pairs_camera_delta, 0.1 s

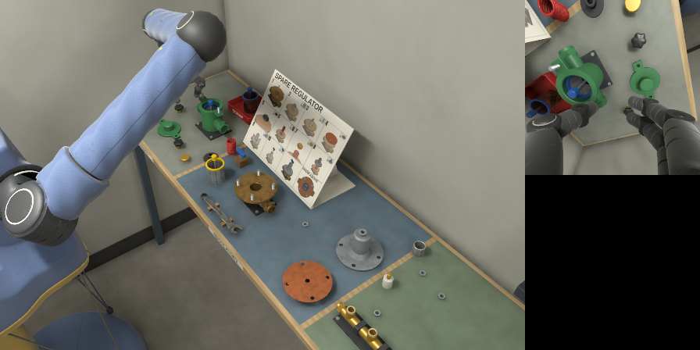R -279 -296 1892, 8 51 85, -99 13 2, 49, tips 0 -37 176, 15 35 178, -15 35 178. Base. Camera 1233, -2 -73 -68

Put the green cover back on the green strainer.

position x=-38 y=+2 z=+2 rotation rx=-8.0 ry=-8.4 rz=-9.3 grip=+1 thumb thumb_x=+0 thumb_y=+0 thumb_z=+0 index index_x=+0 index_y=+0 index_z=+0 middle middle_x=+0 middle_y=+0 middle_z=+0 | base forward=+0 left=+0 turn_left=+0.0
